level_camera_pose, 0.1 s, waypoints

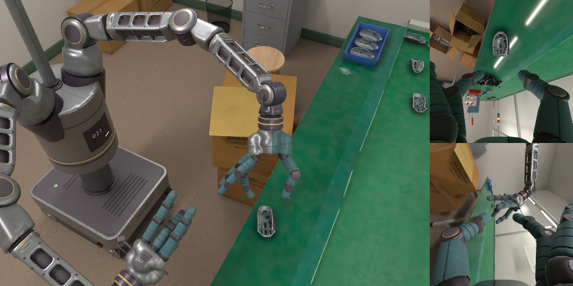R -114 1047 567, 61 -5 79, 9 -99 -13, 61, tips 0 -46 232, 37 161 210, 0 44 235, -37 164 206. L 170 1086 695, 0 83 -56, 100 -3 -5, 93, tips 0 61 232, 37 -163 207, 0 -60 235, -37 -164 206. Camera 1254, -1 76 65, 100 2 0
R472762392561495579509401487061t500500500i500500500m500500500r500500500 L543771424500583444600497495093t500500500i500500500m500500500r500500500

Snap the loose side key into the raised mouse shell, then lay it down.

done
